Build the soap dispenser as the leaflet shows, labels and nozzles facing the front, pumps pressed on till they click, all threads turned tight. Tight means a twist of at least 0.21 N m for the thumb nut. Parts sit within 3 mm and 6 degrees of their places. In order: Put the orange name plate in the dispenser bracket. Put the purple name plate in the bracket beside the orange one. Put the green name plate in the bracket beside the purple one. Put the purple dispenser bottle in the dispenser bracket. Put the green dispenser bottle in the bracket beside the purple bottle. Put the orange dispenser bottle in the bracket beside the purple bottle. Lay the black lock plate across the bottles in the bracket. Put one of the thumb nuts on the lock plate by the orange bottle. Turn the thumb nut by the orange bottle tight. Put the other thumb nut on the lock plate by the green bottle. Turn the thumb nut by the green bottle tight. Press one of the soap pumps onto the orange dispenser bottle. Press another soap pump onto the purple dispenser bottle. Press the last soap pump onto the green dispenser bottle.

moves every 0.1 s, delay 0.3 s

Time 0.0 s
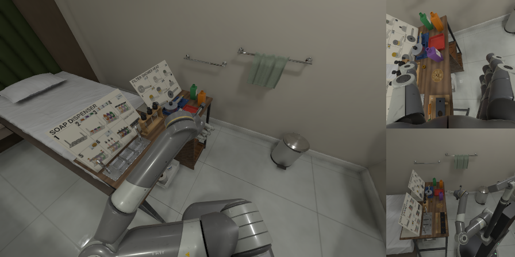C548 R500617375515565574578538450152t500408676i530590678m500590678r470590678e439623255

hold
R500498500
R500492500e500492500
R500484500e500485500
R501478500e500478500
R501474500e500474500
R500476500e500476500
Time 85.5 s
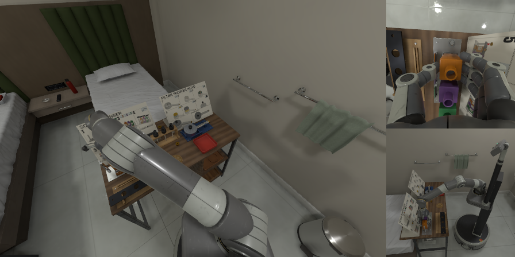C548 R377675357482598488443500582044t500465675i530529678m500533678r470532678e458572304

hold
Rt500514496i500493498m500491498r500492498
Rt500502500i500499500m500498500r500499500
Rt500499500i500501500m500501500r500501500
Rt500498500i500503500m500503500r500503500
Rt500497500i500504500m500504500r500504500
Rt500494500i500509500m500506500r500506500
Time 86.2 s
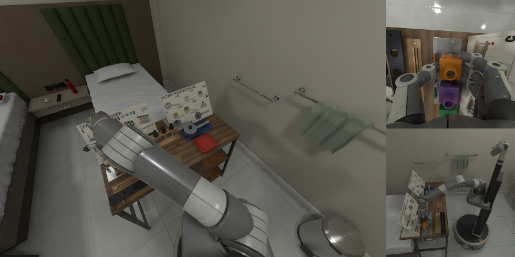C548 R377676357482598488443499582047t500464676i530530678m500534679r470533678e458572304

Rt500493500i500510500m500506500r500507500
Rt500495500
hold
hold
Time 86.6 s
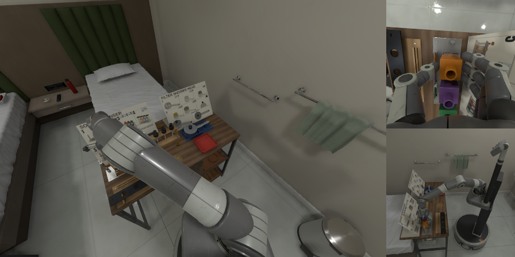C548 R377676357482598488443499582057t500459676i530538678m500539679r470538678e458571304

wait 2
R502489500
R503477501t500497500i500503500m500503500r500503500
R504468501
R506465501t500497500
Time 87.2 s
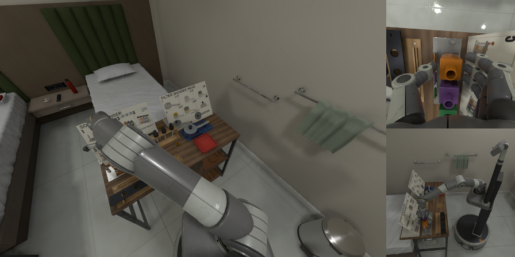C548 R377676357482598488443499582061t500457676i530541678m500541678r470541678e458571304

R511470495501500499500
R517478488501500498500
R524488478502500496500e511475476
R532498472502500495500e513473471
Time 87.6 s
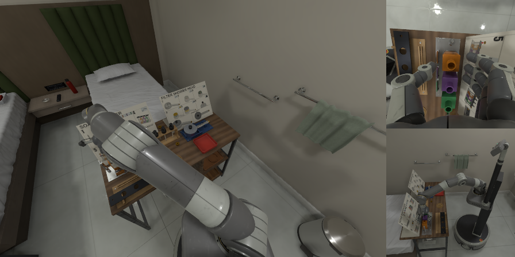C548 R379664357481598488443499582066t500454676i530544678m500544678r470544678e462565303

R535508468502500495500
R535514468503500495500
R534520468503500494500
R533524468503500493500
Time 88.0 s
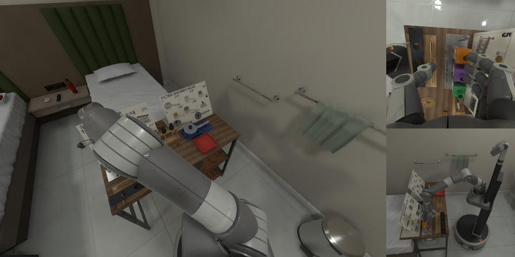C548 R389658349485598491443499582067t500454676i530544678m500544678r470544678e468553293

R531528471503501494500
R528531473503501495500
R523533478503500495500
R517532483502500496500
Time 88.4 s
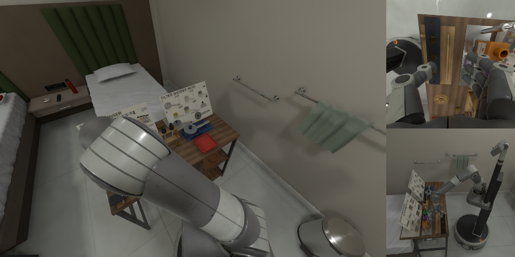C548 R406668333494600496443499582067t500454676i530544678m500544678r470544678e474544281

R510527491e489509494
R504520497500500499500e489509497
R501511499e494505500
hold
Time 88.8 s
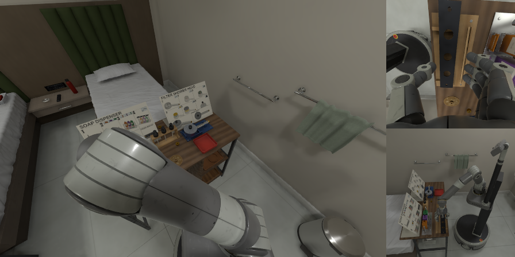C547 R415680325499600500444500583067t500454676i530544678m500544678r470544678e472545277

hold
hold
R500507500
R500515500
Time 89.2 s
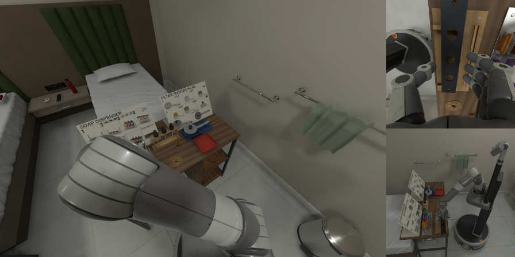C548 R416686324500600500444500583067t500454676i530544678m500544678r470544678e469548276

R499518500
R499518499
R500516499
R500513499
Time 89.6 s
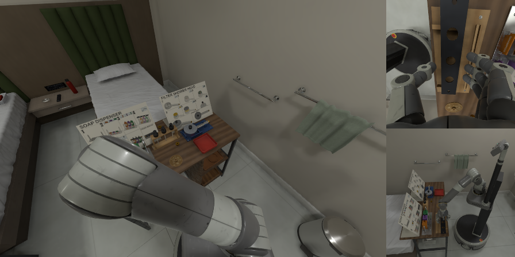C548 R416689324500600500444500583067t500454676i530544678m500544678r470544678e467550277

R500507500
hold
hold
Rt500504500i500496500m500495500r500496500
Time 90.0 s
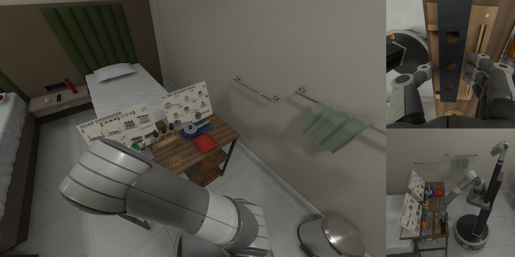C548 R416696324500600500444500583067t500454676i530544678m500544678r470544678e464553279

Rt500505500i500495500r500495500
Rt500505500i500495500m500495500r500495500
Rt500505500i500495500m500494500r500495500
Rt500505500i500495500m500494500r500495500
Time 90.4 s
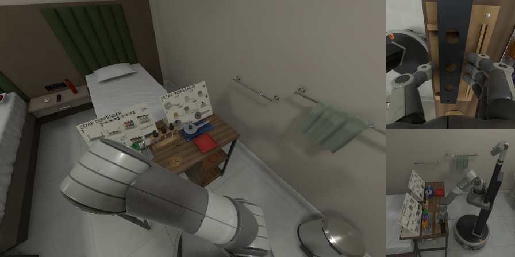C548 R416697324500600500444500583064t500455676i530543678m500542678r470542678e464554279

Rt500505500i500495500m500494500r500495500
Rt500501500i500495500m500500499r500495500
Rt500504499i500498499m500497499r500498499
Rt500513497i500495499m500493498r500495499
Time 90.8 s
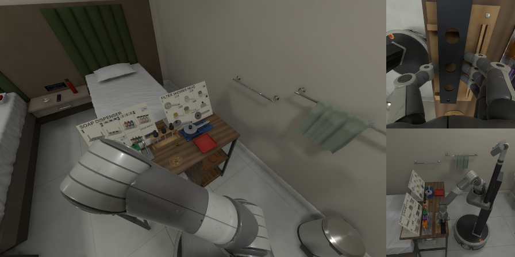C548 R416697324500600500444500583053t500460676i530536678m500536679r470536678e464554279

Rt500521495i500491498m500489498r500491498
Rt500523494i500489498m500488498r500490498
Ri500488498m500487498r500489498
Ri500488497m500487497
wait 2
R500489500
R499476502
R496465508
